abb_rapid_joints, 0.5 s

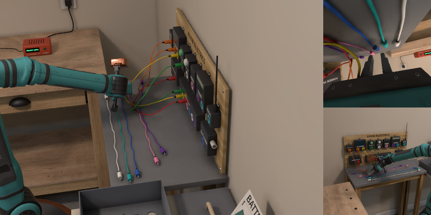R joints -35 -9 126 66 51 -98, 425 453 42, -7 82 -56, -100 -8 0, 22. Camera 698 -1391 1088, -4 85 -52, 100 3 -3
MoveAbsJ [-35.3,-8.9,125.5,66.1,51.0,-98.3], vmax, fine, tool0;
g_MoveTo 21.5;

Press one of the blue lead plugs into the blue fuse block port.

MoveAbsJ [-36.0,-8.3,126.0,66.9,50.0,-99.2], vmax, fine, tool0;
